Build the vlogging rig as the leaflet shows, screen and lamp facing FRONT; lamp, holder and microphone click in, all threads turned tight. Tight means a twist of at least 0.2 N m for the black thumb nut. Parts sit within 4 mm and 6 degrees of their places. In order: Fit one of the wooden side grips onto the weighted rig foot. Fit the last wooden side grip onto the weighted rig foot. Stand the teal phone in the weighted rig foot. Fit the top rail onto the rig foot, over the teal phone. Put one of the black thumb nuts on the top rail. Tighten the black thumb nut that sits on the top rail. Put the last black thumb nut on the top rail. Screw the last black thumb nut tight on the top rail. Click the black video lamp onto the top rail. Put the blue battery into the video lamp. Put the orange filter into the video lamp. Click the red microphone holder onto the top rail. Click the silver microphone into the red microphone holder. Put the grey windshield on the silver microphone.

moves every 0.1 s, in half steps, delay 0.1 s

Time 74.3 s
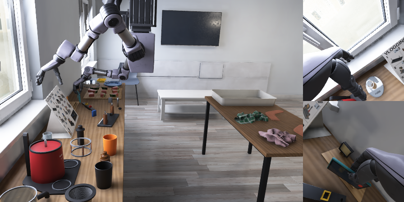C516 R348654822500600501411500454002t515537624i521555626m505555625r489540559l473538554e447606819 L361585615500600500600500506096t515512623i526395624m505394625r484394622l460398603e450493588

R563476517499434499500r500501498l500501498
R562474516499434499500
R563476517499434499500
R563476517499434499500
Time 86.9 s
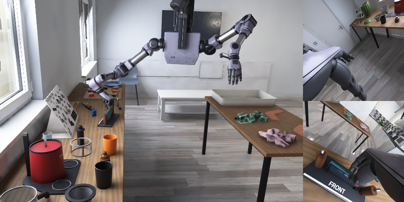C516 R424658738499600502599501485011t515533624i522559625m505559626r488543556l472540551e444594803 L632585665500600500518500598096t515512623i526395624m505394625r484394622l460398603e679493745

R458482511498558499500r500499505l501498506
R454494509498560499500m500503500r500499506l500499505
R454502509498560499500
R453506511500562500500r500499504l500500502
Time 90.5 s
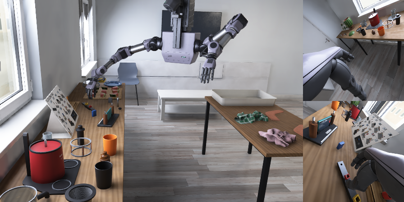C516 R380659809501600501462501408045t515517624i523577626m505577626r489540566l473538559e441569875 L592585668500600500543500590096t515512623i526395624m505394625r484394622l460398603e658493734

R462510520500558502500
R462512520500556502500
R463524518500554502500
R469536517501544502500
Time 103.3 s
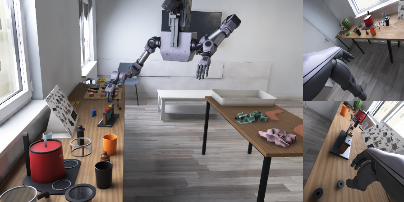C516 R422663800499600500467500406039t515520624i523574625m505574625r489540567l473538560e468611895 L590585698500600500543500590096t515512623i526395624m505394625r484394622l460398603e656493764

R500546510
R502526500
hold
hold
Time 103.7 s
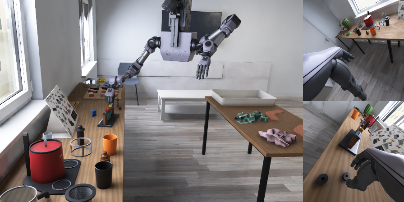C516 R423673803500600500480500402039t515520624i523574625m505574625r489540566l473538560e468611895 L590585698500600500543500590096t515512623i526395624m505394625r484394622l460398603e656493764

hold
R500520500
R500538502
R502546500
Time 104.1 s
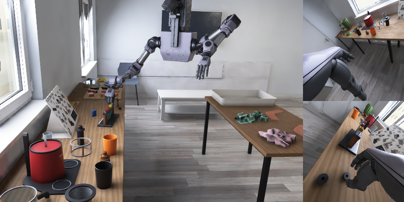C516 R422676803500600501480501402039t515520624i523574625m505574625r489540566l473538560e470613893 L590585698500600500543500590096t515512623i526395624m505394625r484394622l460398603e656493764

R500538500498500501500
R502524500
hold
hold
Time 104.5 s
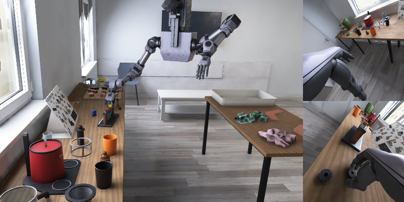C516 R423682803500600499480499402039t515520624i523574625m505574625r489540566l473538560e472615891 L590585698500600500543500590096t515512623i526395624m505394625r484394622l460398603e656493764

hold
Rt500501500i500499500m500498500
Rt500505500i500495500m500495500
hold
Rt500504500i500495500m500495500
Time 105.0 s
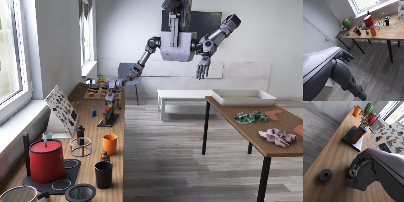C516 R423682803500600499480499402036t515521624i523573625m505572625r489540566l473538560e472615892 L590585698500600500543500590096t515512623i526395624m505394625r484394622l460398603e656493764

Rt500504500i500495500m500495500
Ri500495500m500495500
Rt500503500i500495500m500495500
Rt500504500i500495500m500495500
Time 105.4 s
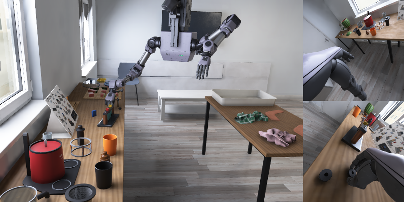C516 R423682803500600499480499402024t515526624i522566625m505566625r489540566l473538560e472615892 L590585698500600500543500590096t515512623i526395624m505394625r484394622l460398603e656493764

Rt500501500i500495500m500495500
Rt500504499i500498499m500498499l500500499
Rt501516496i500494498m500494497r500500498l500500498
Rt503527491i499490496m500490495r500500497l500500497
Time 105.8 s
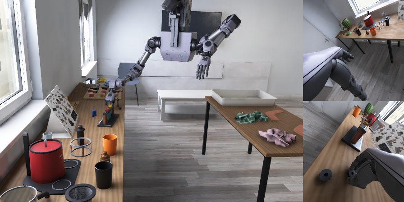C516 R423682803500600499480499402021t515526624i522562625m505562625r489540566l473538559e472615892 L590585698500600500543500590096t515512623i526395624m505394625r484394622l460398603e656493764

R500498500t503528489i499487495m500488494
R498486500t503528490i499486495m500486494r500500497l500500498
R498472500t503526490r500500497l500500498
R500460500i499486495l500500498
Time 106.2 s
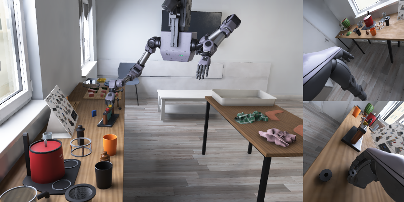C516 R423680803500600499480499402017t515530624i522562625m505562625r489540562l473538557e471614893 L590585698500600500543500590096t515512623i526395624m505394625r484394622l460398603e656493764

R502458500r500500497l500500498
R500462500
R500472500r500501497l500501498
R500486500
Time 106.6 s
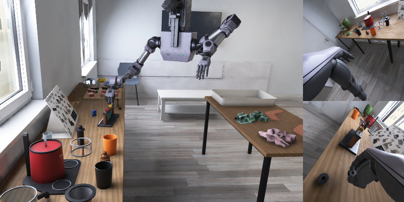C516 R423672803499600499480499402017t515530624i522562625m505562625r489540559l473538554e468611896 L590585698500600500543500590096t515512623i526395624m505394625r484394622l460398603e656493764

hold
Rm500485493r500501499l500501498
hold
R500498498500498500500
R501488488500486500500r500501499l500501499
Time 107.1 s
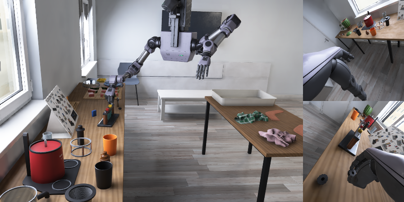C516 R423671803500600499480499402017t515530624i522562625m505562625r488542557l472539552e467610896 L590585698500600500543500590096t515512623i526395624m505394625r484394622l460398603e656493764

R502476476500474500500
R503464462500460500500
R508454452500448500500
R508448444498442501500
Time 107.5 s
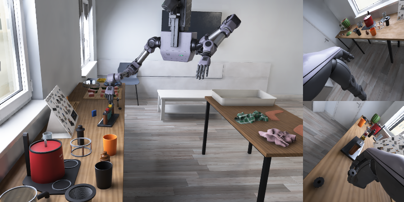C516 R423666798499600499502499400017t515530624i522562625m505562625r488543556l472540551e464609892 L590585698500600500543500590096t515512623i526395624m505394625r484394622l460398603e656493764

R508448444498442501500
R508446442498440500500
R508450442500440500500
R506460442500440500500
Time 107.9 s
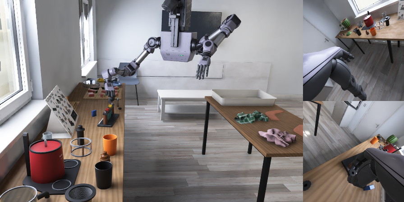C516 R425654784499600498549498413017t515530624i522562625m505562625r488543556l472540551e457609871 L590585698500600500543500590096t515512623i526395624m505394625r484394622l460398603e656493764

R508472442500440500500
R508476444500440500500
R508478444500442500500
R507484446498444500500
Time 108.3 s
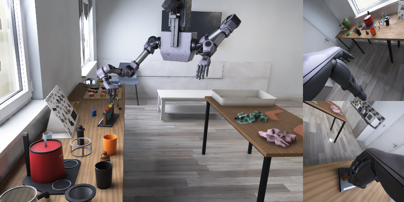C516 R427648772501600497581498441017t515530624i522562625m505562625r488543556l472540551e458606845 L590585698500600500543500590096t515512623i526395624m505394625r484394622l460398603e656493764

R508494452498448500500
R506512468500466502500
R503526486501484502500
R502524500
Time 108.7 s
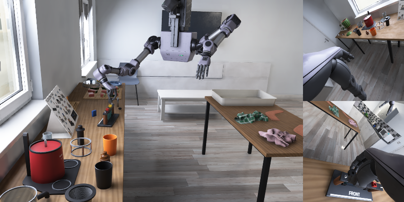C516 R428650765501600496593497464017t515530624i522562625m505562625r488543556l472540551e460599828 L590585698500600500543500590096t515512623i526395624m505394625r484394622l460398603e656493764

R500510500
R498502500
hold
hold
R500506500498500500500
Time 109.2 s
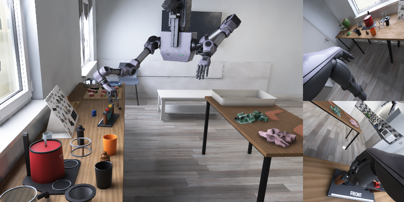C516 R428651765501600497593498465017t515530624i522562625m505562625r488543556l472540551e460599828 L590585698500600500543500590096t515512623i526395624m505394625r484394622l460398603e656493764

R500514500
R500514502
R500510500
R498510500
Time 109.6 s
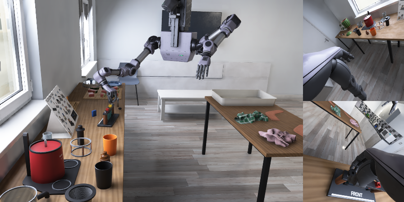C516 R428653765502600496593497465017t515530624i522562625m505562625r488543556l472540551e460599828 L590585698500600500543500590096t515512623i526395624m505394625r484394622l460398603e656493764

R500510500
R500508500
hold
hold
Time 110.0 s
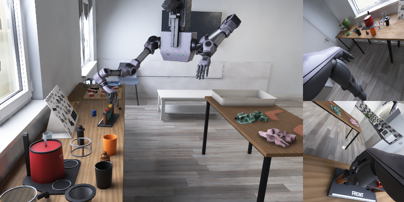C516 R428655765501600496593497465017t515530624i522562625m505562625r488543556l472540551e460599827 L590585698500600500543500590096t515512623i526395624m505394625r484394622l460398603e656493764

hold
R500502500t502523492i499488496m500486494
R500504500t502521493i499489497m500487495
R500506500t502519494i499490497m500488495
R498504500498502501500t501518494
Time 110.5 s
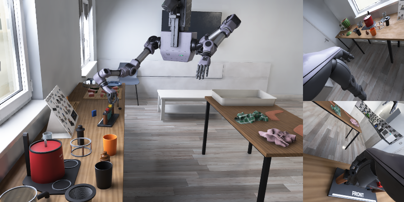C516 R428656765501600496593497465017t515530624i522562625m505562625r488543556l472540551e460599827 L590585698500600500543500590096t515512623i526395624m505394625r484394622l460398603e656493764

R498502500498504501500t501517495i499490497m500488495
R498504500500514502500m500489495
R498504500501552502500t501516495i499491497
R498504500500592500500
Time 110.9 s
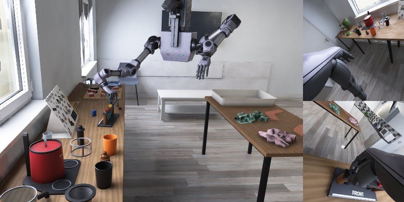C516 R428656765501600495592497461018t515529624i522562625m505563625r488543556l472540551e461601829 L590585698500600500543500590096t515512623i526395624m505394625r484394622l460398603e656493764

R500504500498610500500
R500504500498616500500
R500504500498616500500
R499502498498618501500t501516496m500490496
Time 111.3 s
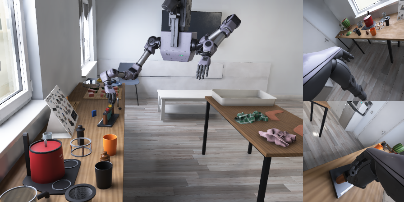C516 R428656765497600497534498406018t515529624i522562625m505562625r488543556l472540551e470617853 L590585698500600500543500590096t515512623i526395624m505394625r484394622l460398603e656493764

R499502498500616502500
R498502500500616502500
R496504499500614502500
R496504499501616502500t501517495i500493498
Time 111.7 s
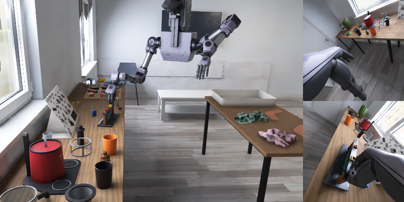C516 R428656764496600499462498407018t515529624i522562625m505562625r488543556l472540551e484623853 L590585698500600500543500590096t515512623i526395624m505394625r484394622l460398603e656493764

R498502501501618502500
R498504501501618502500
R498504501501614502500
R498504501501614502500
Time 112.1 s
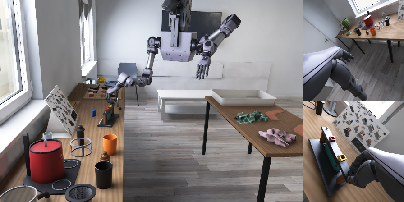C516 R428656764497600503406498466018t515528624i522562625m505562625r488543556l472540551e498623838 L590585698500600500543500590096t515512623i526395624m505394625r484394622l460398603e656493764

R498504501502618500500
R498504501502618500500
R498502501502618500500
R498502501502612500500
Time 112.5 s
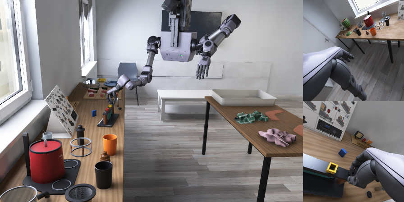C516 R428656764500600504411498545018t514528624i522561625m505562625r488543556l472540551e495613819 L590585698500600500543500590096t515512623i526395624m505394625r484394622l460398603e656493764

R500502502502582500500
R500502502502548500500
R500502502500530498500
R500502502500528498500t504517495
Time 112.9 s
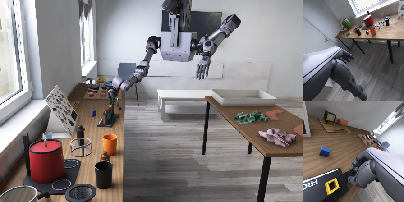C516 R427656764502600504452497588018t513529624i522561625m505562625r488543556l472540551e486598806 L590585698500600500543500590096t515512623i526395624m505394625r484394622l460398603e656493764

R500502502500526500500
R500502500500528500500
R500502500500528500500
R500502500500526500500
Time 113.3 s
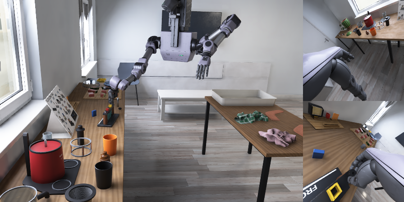C516 R427656765503600503472498596018t514529624i522561625m505563625r488543556l472540551e481587800 L590585698500600500543500590096t515512623i526395624m505394625r484394622l460398603e656493764

R501500502500522500500e475406461
R501500504
Rt505517495
hold
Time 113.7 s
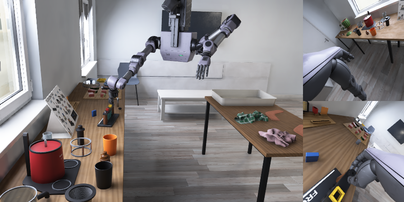C516 R428656765504600503484498599018t514529624i522561625m505562625r488543556l472540551e477574794 L590585698500600500543500590096t515512623i526395624m505394625r484394622l460398603e656493764

hold
R497502495497498503500t501510498i500496499m500495498e513558524
R501500496494496507500t499501500i500499500m500499500
R504498501494494507500t499498500i500501500m500500499
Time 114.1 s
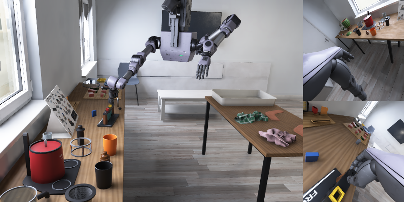C516 R427656764502600502483498599018t516529624i522562625m505563625r488543556l472540551e480585799 L590585698500600500543500590096t515512623i526395624m505394625r484394622l460398603e656493764

R503498503497490503500m500500499
R502498499498460500500t499499500i500501500m500501500
R500494498500424500500t500499500i500501500m500501500
R502496500500400500500t500496500i500504500m500504500
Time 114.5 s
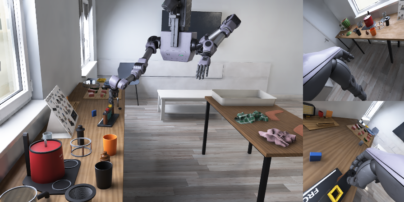C516 R428656764501600500464500593023t515526624i522564625m505564625r488543556l472540551e486599807 L590585698500600500543500590096t515512623i526395624m505394625r484394622l460398603e656493763

R502496500500388502500t500496500i501506500m500506500r500498504l500498504
R502498500500380502500t500498500i501506500r500499505l500499504
R501500502500378502500i500503500r500500506l500499505
R500500502500376502500r500499506l500499505
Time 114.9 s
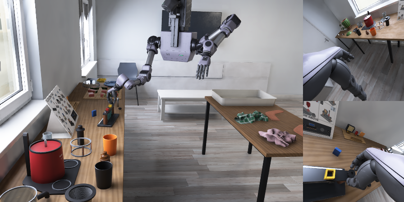C516 R428655764501600500412501548031t515523624i522569625m505570625r488541559l473539554e495613820 L590585698500600500543500590096t515512623i526395624m505394625r484394622l460398603e656493764

R500500502500378502500
R500500502498376500500m500499500r500499504l500499503
R498498501498378500500
R498498500498376500500r500500501
